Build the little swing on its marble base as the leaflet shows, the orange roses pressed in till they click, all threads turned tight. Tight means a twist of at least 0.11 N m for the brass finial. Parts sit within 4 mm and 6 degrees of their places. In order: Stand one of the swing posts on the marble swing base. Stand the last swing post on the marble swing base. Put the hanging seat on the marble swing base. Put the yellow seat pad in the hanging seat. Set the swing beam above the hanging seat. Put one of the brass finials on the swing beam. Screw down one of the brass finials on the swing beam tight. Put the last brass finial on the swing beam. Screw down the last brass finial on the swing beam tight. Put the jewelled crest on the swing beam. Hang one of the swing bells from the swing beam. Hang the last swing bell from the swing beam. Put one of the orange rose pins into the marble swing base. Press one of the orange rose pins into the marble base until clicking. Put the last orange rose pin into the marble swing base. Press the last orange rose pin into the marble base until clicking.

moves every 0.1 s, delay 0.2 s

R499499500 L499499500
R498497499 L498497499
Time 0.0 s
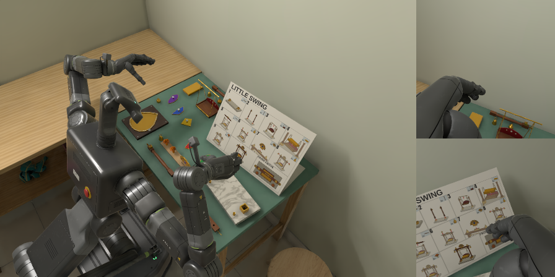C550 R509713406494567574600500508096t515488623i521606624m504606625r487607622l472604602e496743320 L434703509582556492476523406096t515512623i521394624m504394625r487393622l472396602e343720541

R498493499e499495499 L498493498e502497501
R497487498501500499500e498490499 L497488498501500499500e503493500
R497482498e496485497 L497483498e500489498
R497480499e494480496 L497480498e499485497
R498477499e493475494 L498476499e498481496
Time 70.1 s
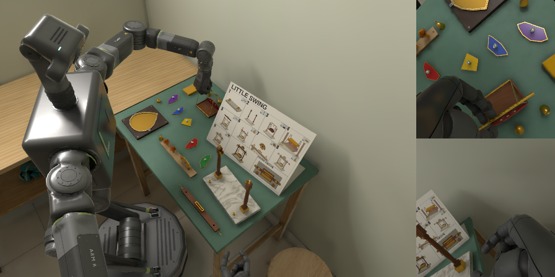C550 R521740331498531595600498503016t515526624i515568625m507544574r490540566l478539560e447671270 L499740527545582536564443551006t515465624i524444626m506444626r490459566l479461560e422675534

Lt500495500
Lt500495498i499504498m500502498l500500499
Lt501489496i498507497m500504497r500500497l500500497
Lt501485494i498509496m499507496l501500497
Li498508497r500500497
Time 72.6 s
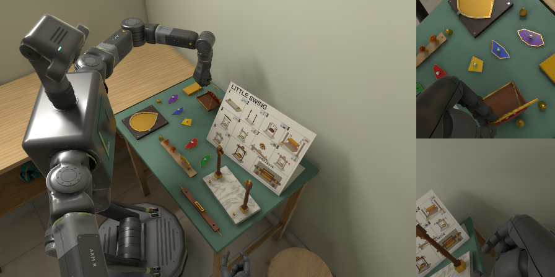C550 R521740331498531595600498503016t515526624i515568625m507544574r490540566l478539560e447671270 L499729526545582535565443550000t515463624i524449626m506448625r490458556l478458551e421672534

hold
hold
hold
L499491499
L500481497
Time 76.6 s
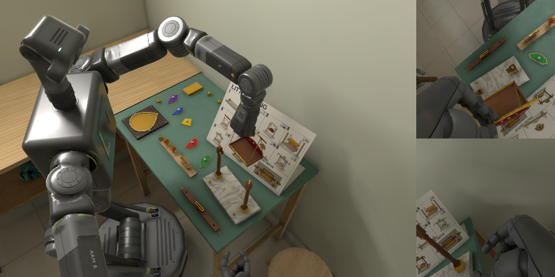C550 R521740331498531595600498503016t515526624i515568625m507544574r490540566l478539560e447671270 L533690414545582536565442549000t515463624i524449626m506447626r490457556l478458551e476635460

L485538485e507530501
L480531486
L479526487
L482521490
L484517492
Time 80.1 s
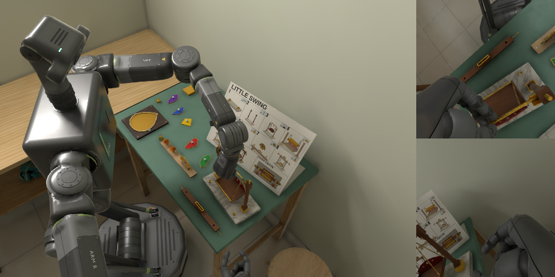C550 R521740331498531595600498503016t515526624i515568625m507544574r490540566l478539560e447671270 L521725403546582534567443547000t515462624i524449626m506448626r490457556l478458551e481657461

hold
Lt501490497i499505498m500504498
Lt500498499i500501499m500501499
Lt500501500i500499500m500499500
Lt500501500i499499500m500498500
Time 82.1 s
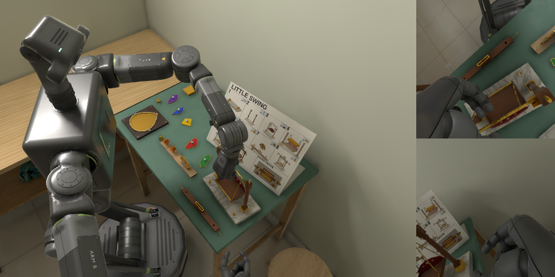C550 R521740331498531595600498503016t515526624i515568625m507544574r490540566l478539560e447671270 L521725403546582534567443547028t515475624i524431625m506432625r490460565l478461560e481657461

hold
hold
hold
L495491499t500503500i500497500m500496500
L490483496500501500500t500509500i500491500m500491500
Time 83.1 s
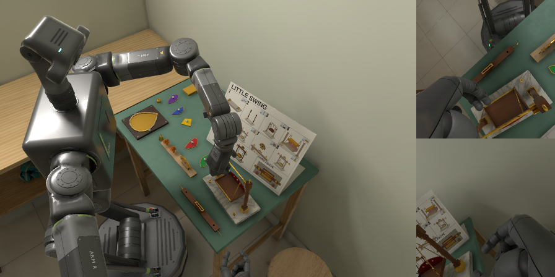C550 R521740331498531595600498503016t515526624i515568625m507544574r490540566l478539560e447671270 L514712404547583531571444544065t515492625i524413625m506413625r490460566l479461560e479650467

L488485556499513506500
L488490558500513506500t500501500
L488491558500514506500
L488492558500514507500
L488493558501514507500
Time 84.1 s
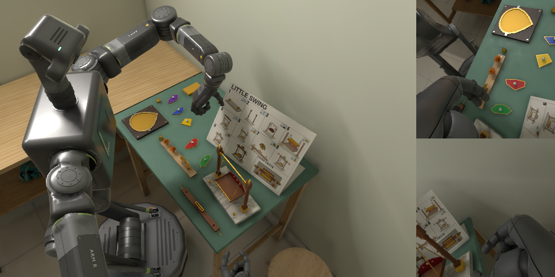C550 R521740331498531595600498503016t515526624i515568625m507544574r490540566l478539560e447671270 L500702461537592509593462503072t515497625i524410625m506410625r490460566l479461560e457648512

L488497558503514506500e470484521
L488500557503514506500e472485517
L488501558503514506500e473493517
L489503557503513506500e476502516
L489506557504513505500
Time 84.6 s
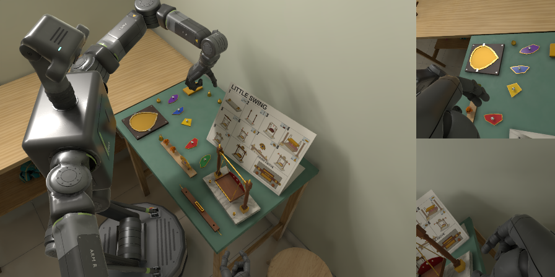C550 R521740331498531595600498503016t515526624i515568625m507544574r490540566l478539560e447671270 L494702491529596503593473477072t515497625i524410625m506410625r490460566l479461560e441642523

L489509556504514505500
L489511555505514505500
L489514555505513504500
L490518554505513504500
L490522553505513504500e480510509
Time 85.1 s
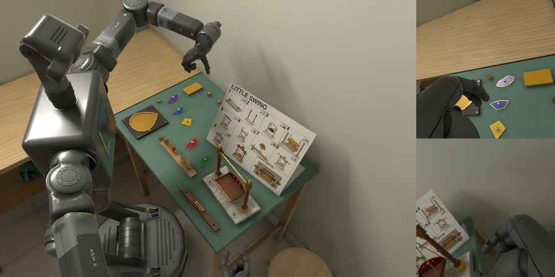C550 R521740331498531595600498503016t515526624i515568625m507544574r490540566l478539560e447671270 L487708523520598504586484451072t515497625i524410625m506410625r490460566l479461560e428648531

L490525550505512503500
L491528548505512502500
L491532546505511502500
L492538540505510502500
L494544535504508502500
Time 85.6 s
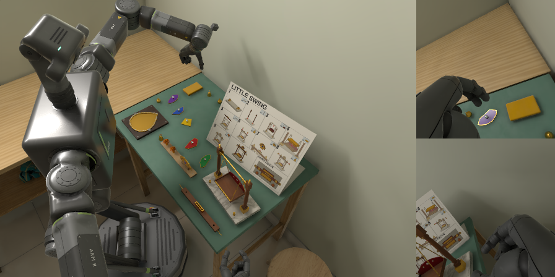C550 R520739331498531595600498503016t515526624i515568625m507544574r490540566l478539560e447671270 L481721547515599506575493434072t515497625i524410625m506410625r490460566l479461560e418654535

Re500499500 L496546527503506501500e501517501
L497545520503505500500e504516499
L497541515502504500500e508514498
L498536512502503500500e507514498
L498529509502503500500e506514498
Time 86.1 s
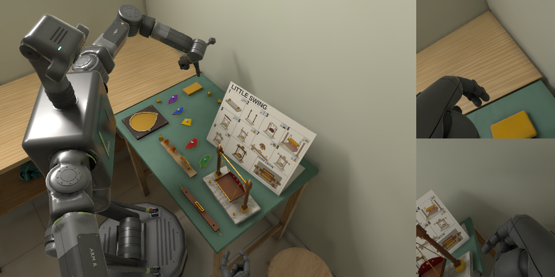C550 R521739331498531595600498503016t515526624i515568625m507544574r490540566l478539560e447671270 L478746561513599510566498425072t515497625i524410625m506410625r490460566l479461560e419662535

L498524508e506511498
L498518506501502500500e504508499
L499514504
L500506502
hold
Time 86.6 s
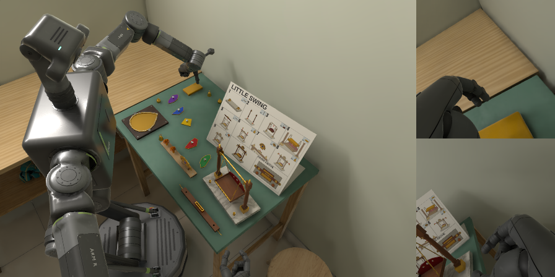C550 R520740331498531595600499503016t515526624i515568625m507544574r490540566l478539560e447672270 L478757564513599511564500423072t515497625i524410625m506410625r490460566l479461560e422667535

hold
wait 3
L500500499
hold
hold
hold
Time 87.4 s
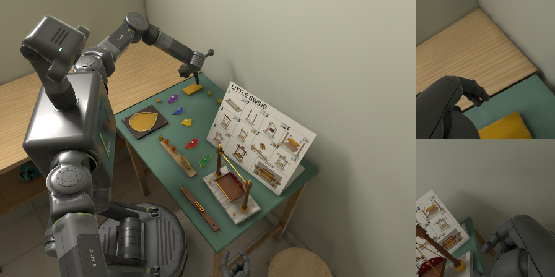C550 R520739331498531595600498503016t515526624i515568625m507544574r490540566l478539560e447672270 L478758564513598511564500423072t515497625i524410625m506410625r490460566l479461560e422668535

L503507501
L506515502
L508521502500501500500
L508522502
L506521503
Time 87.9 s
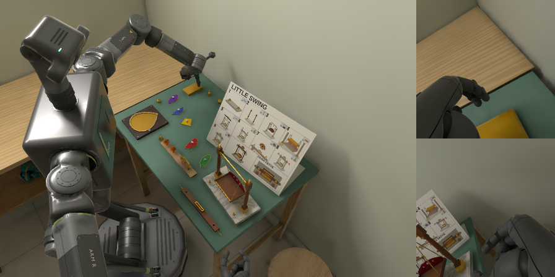C550 R521739331498531595600498503016t515526624i515568625m507544574r490540566l478539560e447672270 L480765565513599511563500422072t515497625i524410625m506410625r490460566l479461560e427670533

L504518502
L502513501
L501509501
L500504501
hold
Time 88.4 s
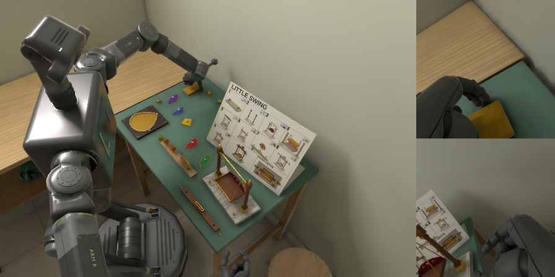C550 R521739331498531595600498503016t515526624i515568625m507544574r490540566l478539560e447672270 L482772566513599511563500422072t515497625i524410625m506410625r490460566l479461560e432675530

hold
L500500500t500496500i500505500m500505500
hold
Lt500496500
Lt500496500i500505500m500505500
Lt500496500i500505500m500505501
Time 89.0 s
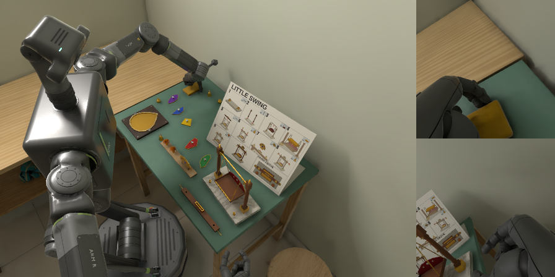C550 R521739331498531595600498503016t515526624i515568625m507544574r490540566l478539560e447672270 L482772566513599511563500422064t515493625i524415625m506413625r490460566l479461560e432676530

Lt500496500i500505500
Lt500496500i500505500m500505500
Lt500496500i500505500m500505500
Lt500501500i500499500m500505500
Li500499500m500505500
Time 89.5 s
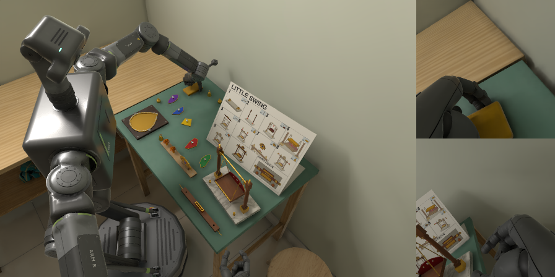C550 R520739331498531595600498503016t515526624i515568625m507544574r490540566l478539560e447672270 L482772566513599511563500422056t515490625i524420626m506419625r490460566l479461560e432676530

Lt500498500i500502500m500501500
Lt500492500i499505500m500502500r500500499l500500499
Lt501487499i499507499m500503499r500500497l501500497
Lt501487499m500504499
Lt501487499i500507499m500506499r500500497
Lr500500497l501500497
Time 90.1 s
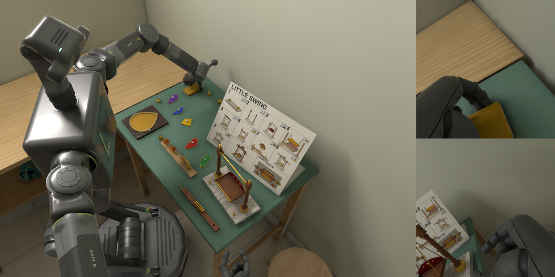C550 R520739331498531595600498503016t515526624i515568625m507544574r490540566l478539560e447672270 L482772566513599511563500422054t515489625i524421625m506420625r490460564l479461558e432676530

hold
Lr500500497
Lr500500497l500500498
L500497500
L500491501
L499483501499500499500r500499498l500499498
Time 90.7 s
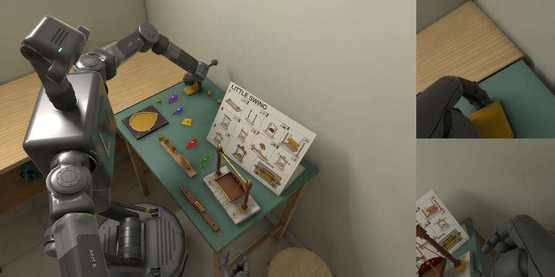C550 R521739331498531595600498503016t515526624i515568625m507544574r490540566l478539560e447672270 L482772566513599511563500422053t515489625i524421625m507420625r490460559l479461554e432675530

L499478501
L499478500
L499482500r499499499l500499499
L500488500
hold
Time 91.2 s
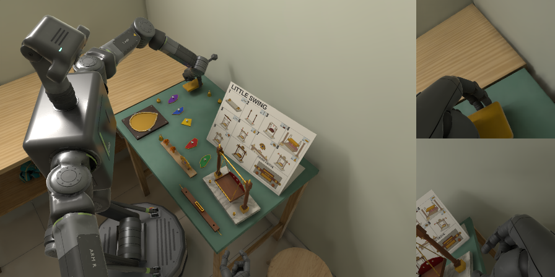C550 R520739331498531595600498503016t515526624i515568625m507544574r490540566l478539560e447672270 L482763566514598510563499422053t515489625i524421625m507420625r491460557l479460552e428671533

Lr500498499l500499500
hold
hold
L499491497501501500500
L498481494501502500500
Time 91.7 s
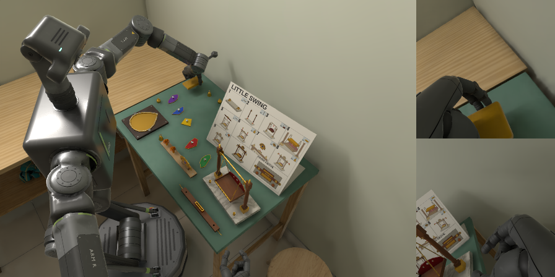C550 R521739331498531595600498503016t515526624i515568625m507544574r490540566l478539560e447672270 L482761566514598510563499422053t515489625i524421625m507420625r490457556l478458551e427670533

L498472492500502500500
L497466490500502501500e485485505
L497459486501503501500e484483505
L496454484501504501500
L496450483501504501500
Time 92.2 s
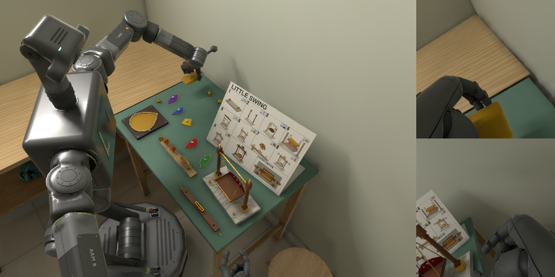C550 R521739331498531595600498503016t515526624i515568625m507544574r490540566l478539560e447671270 L481746561514598511560500420053t515489625i524421625m507420625r490457556l478458551e420664535

L496448481501504501500
L495450476501506501500
L493454471502508501500
L492459465502509502500
L492463460502509502500
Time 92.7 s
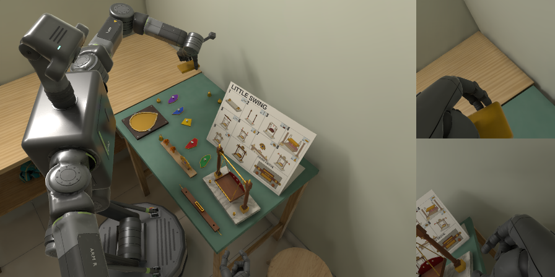C550 R520739331498531595600498503016t515526624i515568625m507544574r490540566l478539560e447671271 L479720550514598512551504414053t515489625i524421625m507420625r490457556l478458551e410659537

L492467455503511502500
L492471453503512502500e505487498
L493475453502511502500e512473495
L493476453502511501500e514462492
L493478453503512501500e519462488
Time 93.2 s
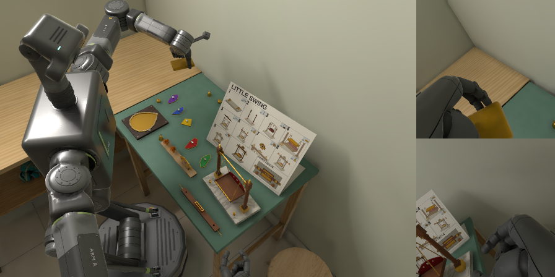C550 R520740331498531595600498503016t515526624i515568625m507544574r490540566l478539560e447671270 L474703526514598515533510406053t515489625i524421625m507420625r490457556l478458551e411652536

L494481450503513502500e524462485
L495484447503513502500e531459479
L496485446504513501500e536460474
L498488445504514501500e539461468
L500492444503514501500e540454455
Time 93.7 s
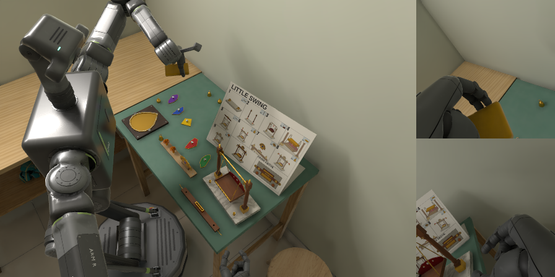C550 R520739331498531595600498503016t515526624i515568625m507544574r490540566l478539560e447671270 L472692497517597519508518402053t515489625i524421625m507420625r490457556l478458551e424632527

L501494444503514501500e538451444
L502496443503514500500e539465444
L505499444503514500500e541483447
L508503444503515500500e540490444
L510505446503515500500
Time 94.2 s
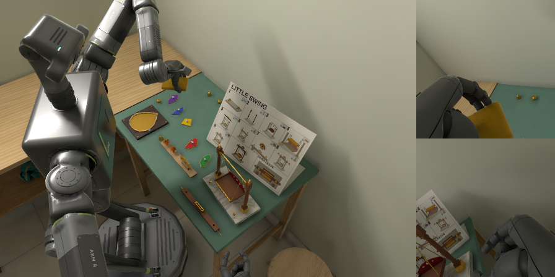C550 R520740331498531595600498503016t515526624i515568625m507544574r490540566l478539560e447671270 L473690470522595522485525404053t515489625i524421625m507420625r490457556l478458551e446613501

L511507446503515499500
L513509446503515499500
L514511448503515499500
L516514449503515498500e519508447
L517516450502514498500e518515451
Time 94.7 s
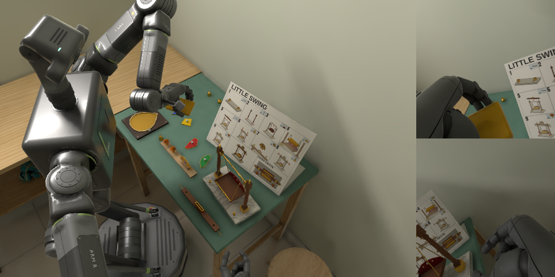C550 R521740331498531595600498503016t515526624i515568625m507544574r490540566l478539560e447671270 L480694442529593522460532414053t515489625i524421625m507420625r490457556l478458551e462613472

L518517453502514498500e523532463
L519520454503514497500e528546473
L520523456502513497500e525552476
L521524457502513497500e518547475
L520526459502512497500e513544475
